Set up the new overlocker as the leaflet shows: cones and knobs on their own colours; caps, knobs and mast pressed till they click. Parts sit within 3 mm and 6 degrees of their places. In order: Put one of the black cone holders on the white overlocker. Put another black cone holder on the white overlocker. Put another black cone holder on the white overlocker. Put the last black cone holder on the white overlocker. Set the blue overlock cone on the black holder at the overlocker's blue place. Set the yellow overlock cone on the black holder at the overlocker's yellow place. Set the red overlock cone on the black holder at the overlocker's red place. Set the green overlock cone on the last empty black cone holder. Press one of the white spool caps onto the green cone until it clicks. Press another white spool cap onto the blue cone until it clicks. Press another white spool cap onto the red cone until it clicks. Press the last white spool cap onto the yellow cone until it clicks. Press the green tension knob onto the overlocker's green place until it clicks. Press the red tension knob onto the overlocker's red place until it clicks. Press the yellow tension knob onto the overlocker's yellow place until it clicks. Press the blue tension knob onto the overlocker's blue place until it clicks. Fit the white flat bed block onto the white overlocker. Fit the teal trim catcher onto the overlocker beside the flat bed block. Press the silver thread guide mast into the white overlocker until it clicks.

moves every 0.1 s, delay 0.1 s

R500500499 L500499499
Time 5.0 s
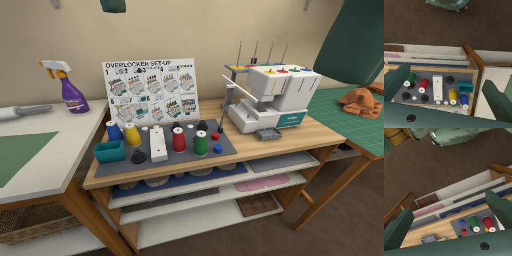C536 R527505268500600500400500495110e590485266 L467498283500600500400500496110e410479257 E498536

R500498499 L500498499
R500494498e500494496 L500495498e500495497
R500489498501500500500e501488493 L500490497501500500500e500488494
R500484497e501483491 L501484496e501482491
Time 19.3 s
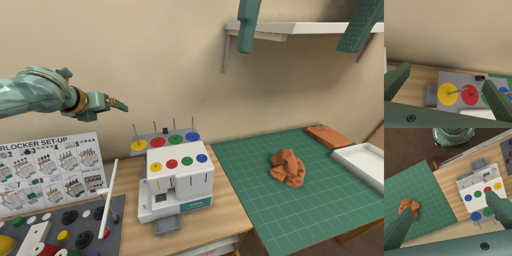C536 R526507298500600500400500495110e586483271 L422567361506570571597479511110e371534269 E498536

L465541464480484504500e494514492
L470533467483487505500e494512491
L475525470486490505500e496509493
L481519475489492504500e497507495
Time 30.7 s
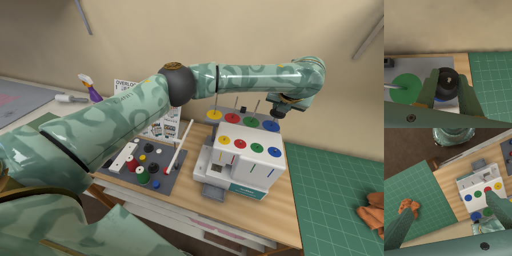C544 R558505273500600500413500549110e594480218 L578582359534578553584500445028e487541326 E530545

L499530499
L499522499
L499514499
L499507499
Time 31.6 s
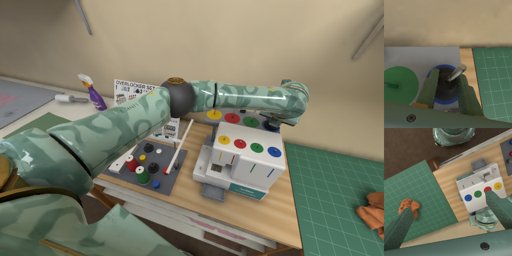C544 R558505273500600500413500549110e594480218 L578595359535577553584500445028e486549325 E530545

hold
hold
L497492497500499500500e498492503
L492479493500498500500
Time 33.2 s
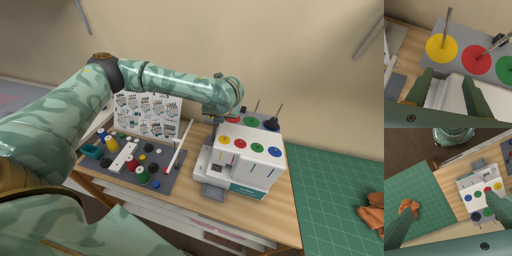C544 R557504273500600500413500549110e594479218 L519590359513579560598499481046e444540339 E530545

L447513509499489501500
L447513510499489501500
L446513510499490501500
L446512509499490501500
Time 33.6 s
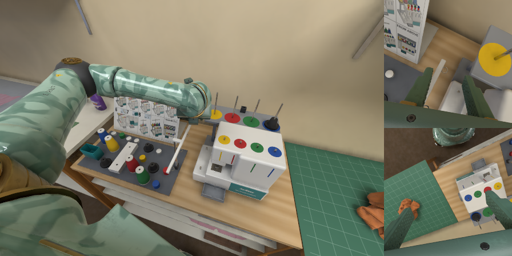C544 R557504273500600500413500549110e594479218 L496596363503580560600499496046e426542337 E530545

L447512509499490500500e462500485
L448514510500490500500
L449515510500491500500
L450518509499491501500
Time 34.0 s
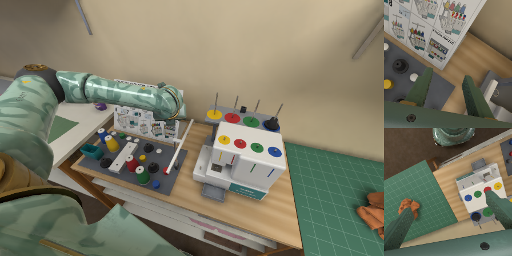C544 R557504273500600500413500549110e594479218 L473602368494580559599499511046e408543330 E530545

L452522509499491501500
L454527508500491500500
L457532507500490500500
L462536506499490500500
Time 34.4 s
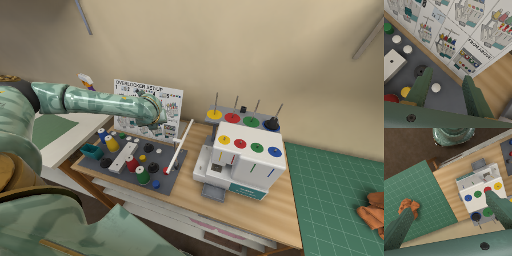C544 R557504273500600500413500549110e594480218 L452613372486581557597500525046e395546322 E530545

L468541505499490500500
L474545503500490500500
L481542502500491500500
L489535501500493500500
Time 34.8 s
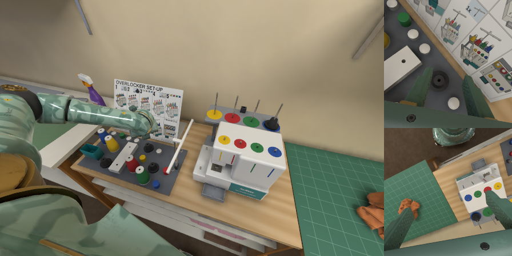C544 R557504273500600500413500549110e594479218 L439632374477582553592500540046e393550320 E530545

L495523499500496500500
L499509499
hold
hold
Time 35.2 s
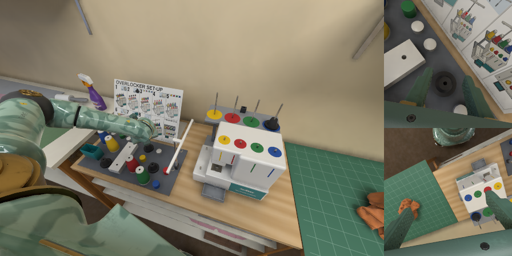C544 R557504273500600500413500549110e594479218 L437640375474582552590500544046e396554321 E530545

hold
L501500500
L501500500
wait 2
L500508500500500500504e506501504
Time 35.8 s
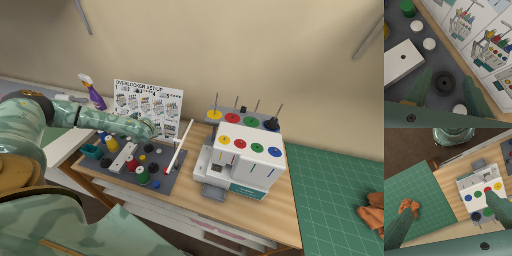C544 R557504273500600500413500549110e594479218 L437641375474582552590500544046e397554322 E530545

L501518500
L500520500
L500520499
L500517499
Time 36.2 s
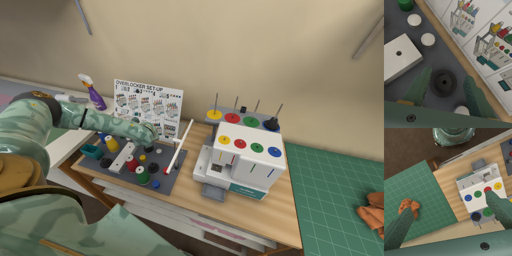C544 R557504273500600500413500549110e594480218 L437647375474582552590500544050e400557323 E530545

L500514499
L500508499
hold
hold
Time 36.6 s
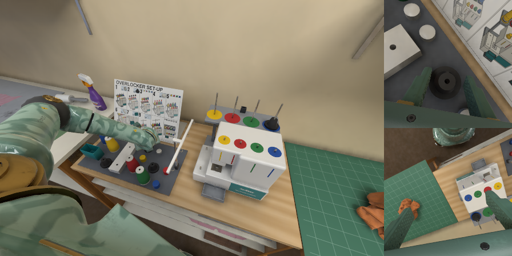C544 R557504273500600500413500549110e594480218 L437653375474582552590500544050e402560324 E530545

hold
L500499500500500499460
L500499500500500499460
L500499500500500500460
L500499500500500500490
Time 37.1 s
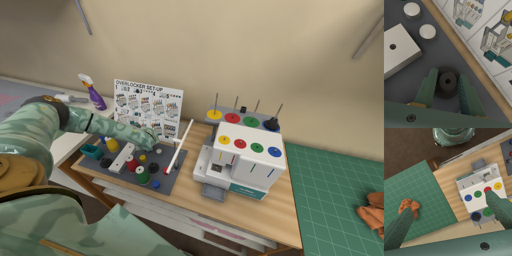C544 R557504273500600500413500549110e594480218 L437653375475582552590499544030e402560324 E530545

L501491500500501500490
L503476500500503500490
L509463500500506500500
L516455500500510500500
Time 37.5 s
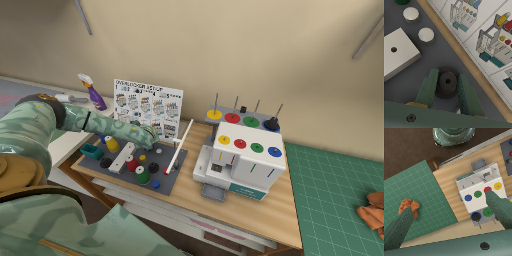C544 R557504273500600500413500549110e594480218 L438648375476582552591500542030e400557323 E530545

L523452500500511500500
L528453500500511501500
L532455500500511501500
L535456499500511500500e505487506
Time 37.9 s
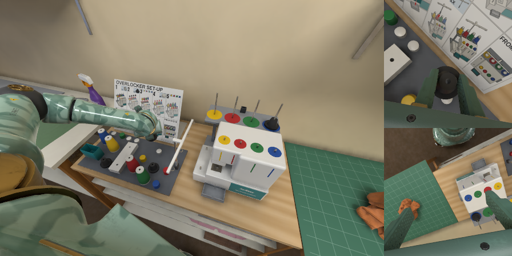C544 R557504273500600500413500549110e594480218 L447628375484582555596500527030e395550321 E530545

L536458499500511500500e510486509
L537459499500510500500
L538460499499510500500
L539460499500510500500
